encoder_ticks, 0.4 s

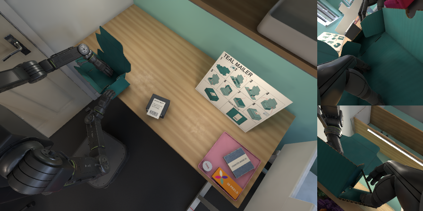R joints 2 14 -56 86 -95 -52 113, 455 -10 847, 81 9 -57, 57 1 82, 30, tips 13 19 104, 18 61 105, 3 60 105, -11 61 102, -24 63 92. L joints 44 17 -37 41 79 -70 -98, 573 144 811, 11 -6 -99, 5 100 -5, 81, tips 13 12 101, 17 -85 106, 3 -85 105, -11 -86 102, -24 -85 88. Torso joints 813. Base. Camera 273 -484 1736, 29 18 -94, 53 -85 1
2067,2207,1406,3023,966,1454,3335,30,13,19,104,18,61,105,3,60,105,-11,61,102,-24,63,92,2549,2236,1625,2514,2946,1252,931,81,13,12,101,17,-85,106,3,-85,105,-11,-86,102,-24,-85,88,813,0,0,2048

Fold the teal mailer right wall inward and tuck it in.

2056,2202,1421,3046,985,1444,3347,46,12,7,104,18,70,105,3,67,105,-11,68,102,-23,69,92,2554,2228,1620,2488,2940,1257,922,69,13,11,102,18,-85,106,5,-78,106,-11,-86,102,-24,-85,87,813,0,0,2048
